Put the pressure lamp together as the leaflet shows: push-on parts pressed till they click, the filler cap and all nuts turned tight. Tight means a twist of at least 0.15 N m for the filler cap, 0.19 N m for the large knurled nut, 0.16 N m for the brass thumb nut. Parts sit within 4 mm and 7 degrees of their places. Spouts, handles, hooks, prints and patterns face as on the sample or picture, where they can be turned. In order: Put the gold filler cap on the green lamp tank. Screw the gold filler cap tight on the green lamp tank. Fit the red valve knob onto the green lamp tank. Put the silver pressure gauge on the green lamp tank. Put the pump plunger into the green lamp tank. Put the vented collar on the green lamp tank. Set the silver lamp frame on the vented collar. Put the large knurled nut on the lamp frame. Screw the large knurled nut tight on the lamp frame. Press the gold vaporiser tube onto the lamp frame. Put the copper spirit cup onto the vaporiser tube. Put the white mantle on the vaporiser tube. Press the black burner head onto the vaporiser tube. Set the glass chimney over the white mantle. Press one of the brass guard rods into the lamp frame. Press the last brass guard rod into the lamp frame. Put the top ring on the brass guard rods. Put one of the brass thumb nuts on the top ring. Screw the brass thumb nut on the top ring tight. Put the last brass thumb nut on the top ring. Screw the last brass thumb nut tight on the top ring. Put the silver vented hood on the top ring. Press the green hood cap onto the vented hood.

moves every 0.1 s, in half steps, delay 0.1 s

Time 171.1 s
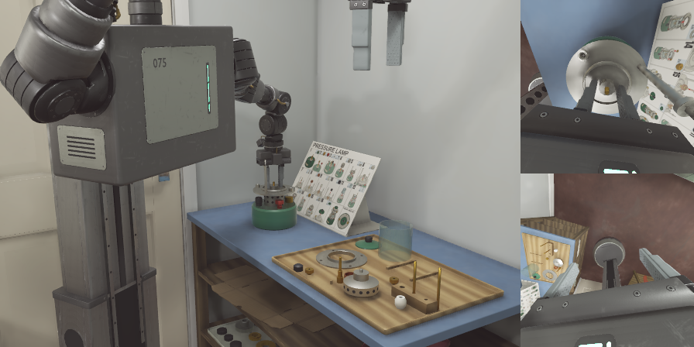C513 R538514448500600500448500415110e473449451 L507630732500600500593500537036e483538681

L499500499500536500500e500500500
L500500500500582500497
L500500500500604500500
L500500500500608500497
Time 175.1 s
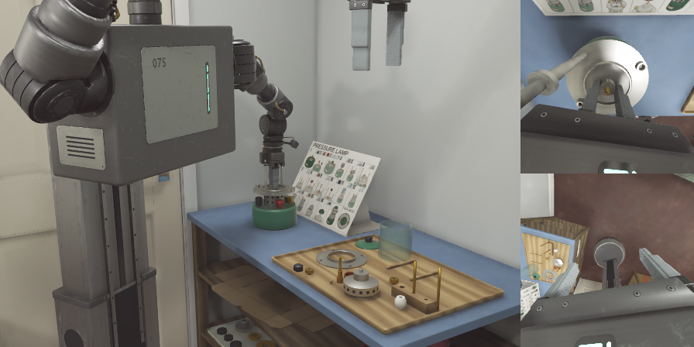C513 R538514447500600500448500415110e473449451 L507630732500600500521500402027e484527683

hold
hold
L500500500
L500498500500490500509
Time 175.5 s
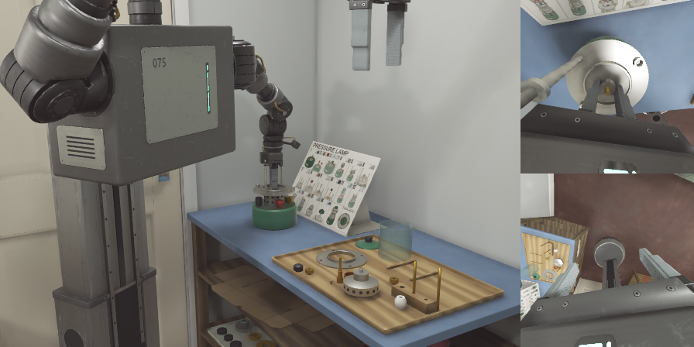C513 R538514447500600500448500415110e473449451 L507630732500600500515500401027e485526683

L500498500500454500500
L500498500500418500500
L500498500500396500500e490532496
L499498499500392500500
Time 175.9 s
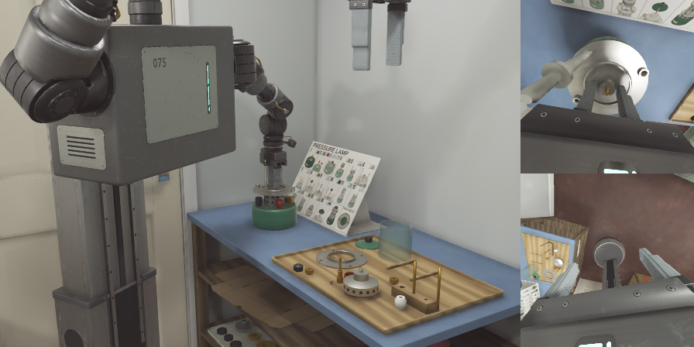C513 R538514448500600500448500415110e473449451 L507630732500600500551500414036e484527683

L499500499499394501500
L500500500499394501500
L503500500500392500500
L499500499500392500500
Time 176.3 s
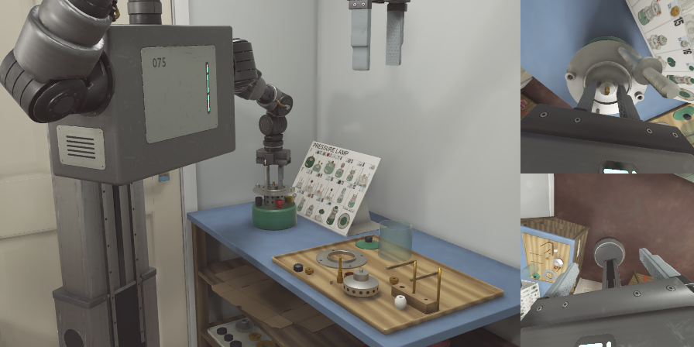C513 R538514448500600500448500415110e473449451 L507630732500600499596500474036e483534682

L499498499500394500500
L499498499499400501497
L500500500499434501500
L500500500500478500496
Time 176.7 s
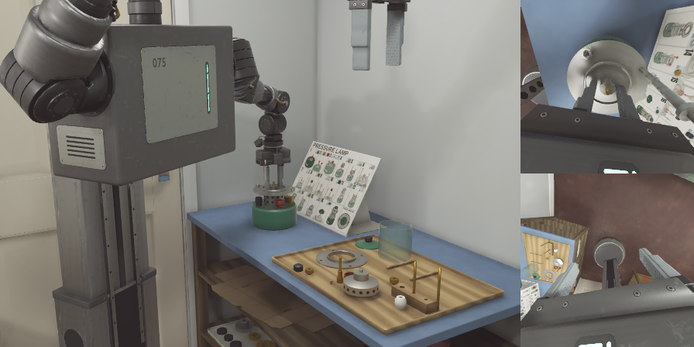C513 R538514447500600500448500415110e473449451 L507630731500600499590500543036e483538681

L500500500500532500500
L499500499501572501497
L500500500500592500500
L499500499500596500497e499488501
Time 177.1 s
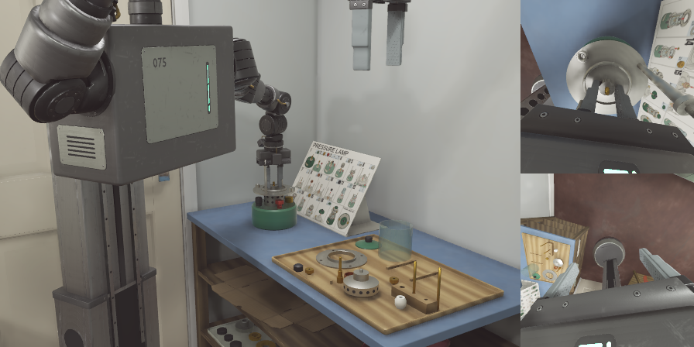C513 R538514448500600500448500415110e473449451 L507630731500600500598500518029e483537681

L500500500500596500500
L500500500501588499500
L500500500500558500500
L500500500500524500500
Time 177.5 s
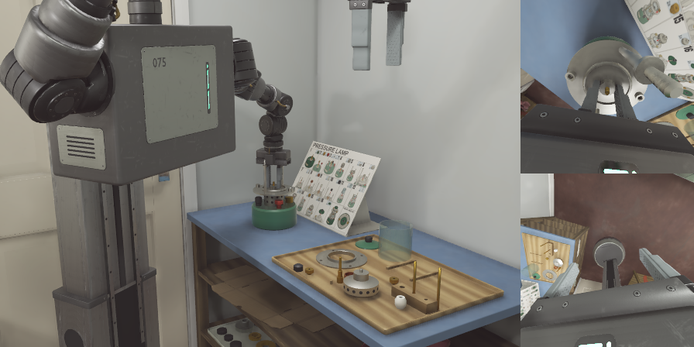C513 R538514447500600500448500415110e473449450 L507630731500600500590500456027e483534682

hold
L500500500
hold
L500500500500500500496
hold
L500502500500502500500
L500506500500504500500
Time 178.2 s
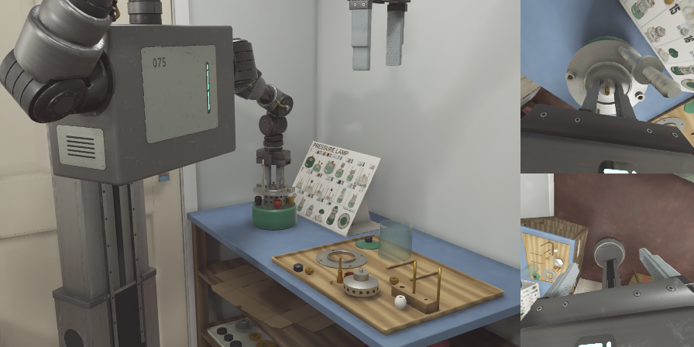C513 R538514447500600500448500415110e473449450 L507630731500600500588500452027e483533682

L500508500500522500500
L500510500500552500500
L500510500500558500500
L500510500500536500500
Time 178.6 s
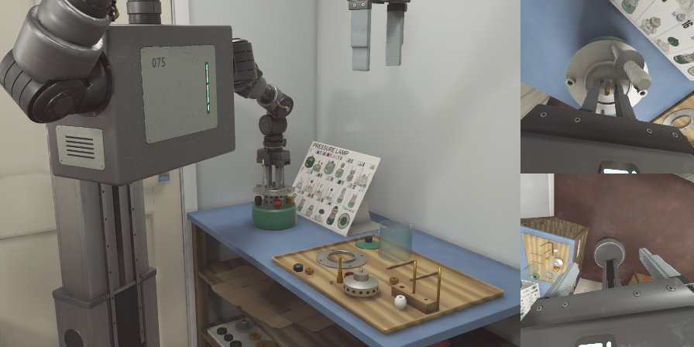C513 R538514447500600500448500415110e473449450 L507630731500600500575500434027e484532682

hold
hold
L500510500500538500500
L500510500500568500500
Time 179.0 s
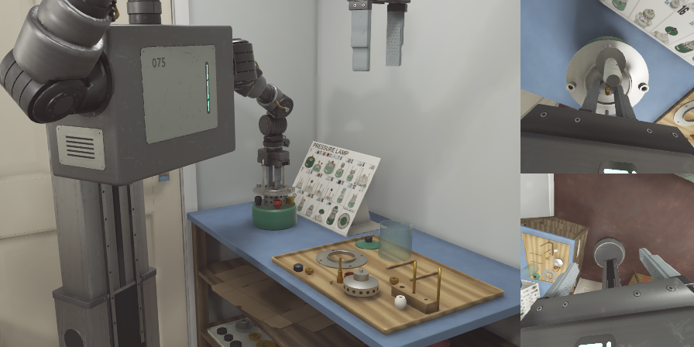C513 R538514447500600500448500415110e473449450 L507630731500600500568500427027e483531682

L500510500499556501500
L500508500499526501500
hold
hold
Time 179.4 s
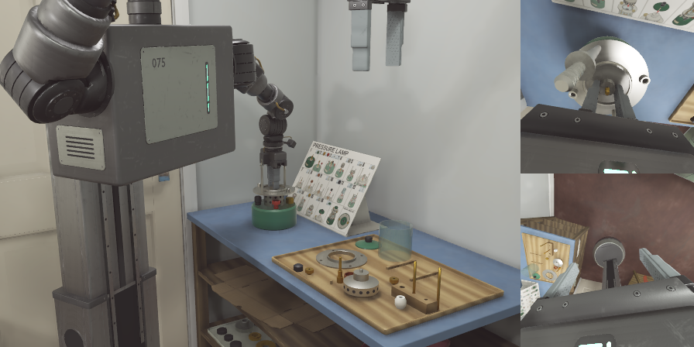C513 R538514447500600500448500415110e473449450 L507630731500600500544500410027e484528683

hold
L500506500500502500490
L500502500500502500510
hold
hold
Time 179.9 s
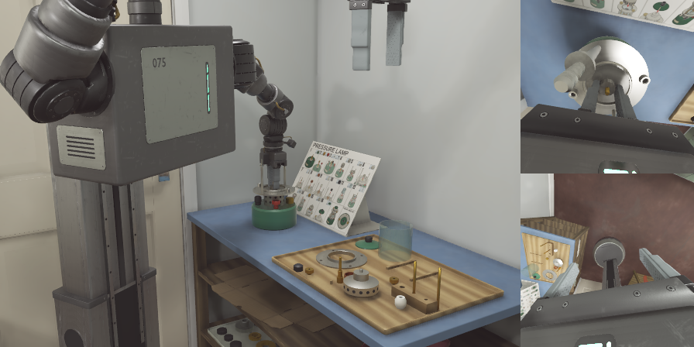C513 R538514447500600500448500415110e473449450 L507630731500600500543500410035e484528683

hold
L501496499
L501480499
L500462500
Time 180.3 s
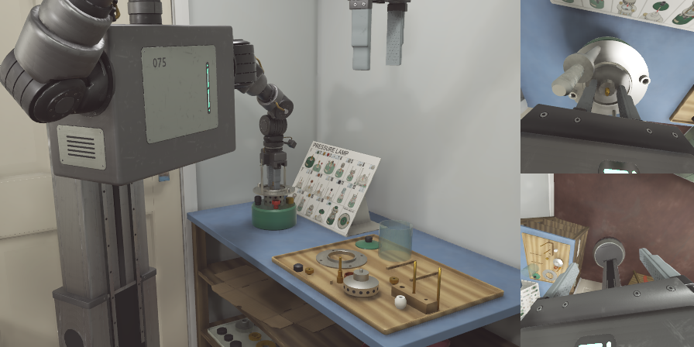C513 R538514447500600500448500415110e473449451 L507630731500600500543500410037e484528683

L497446500
L500438497
L504450484
L509470464500500500488e466476498
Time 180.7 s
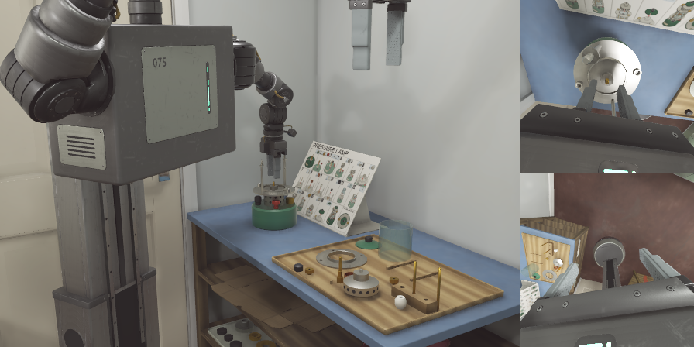C513 R538514448500600500448500415110e473449451 L507619731500600500543500410037e481520683

L520494436
L527510413
L534520394
L538522382
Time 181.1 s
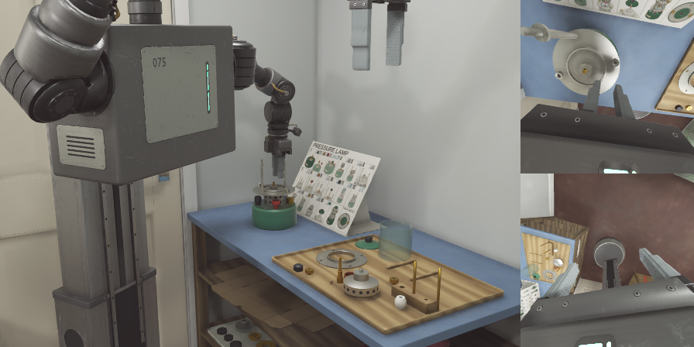C513 R538514448500600500448500415110e473449450 L512618717500600501543501409025e473516683

L539520374
L539520372e497522500
L540522373e510532501
L540522373e526532502
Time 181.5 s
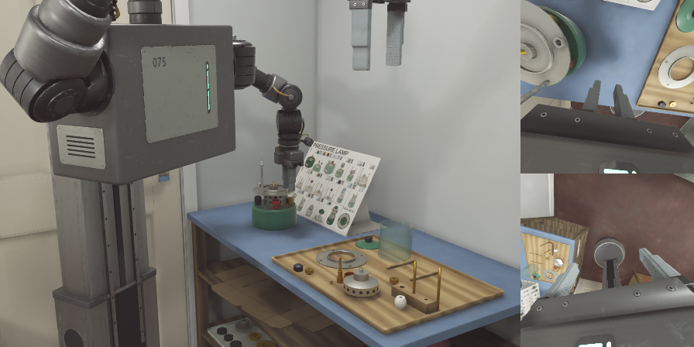C513 R538514447500600500448500415110e473449450 L520623692500600501543501410025e470519682

L540522373e538530503
L540522373e558528503
L541522376e575532499
L539520374
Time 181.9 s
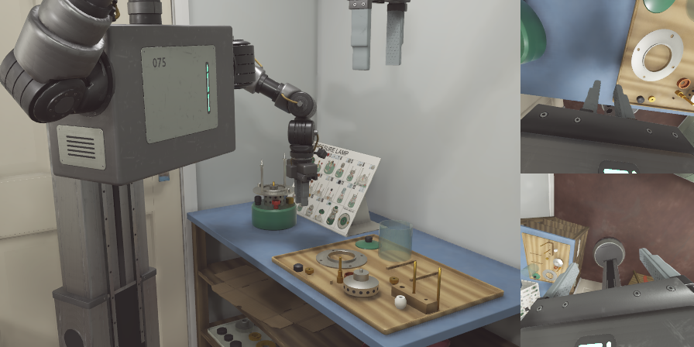C513 R538514448500600500448500415110e473449451 L528627666500600501543501410025e477525683

L539520374
L539522374
L542520377e663486465
L542520377e694462441
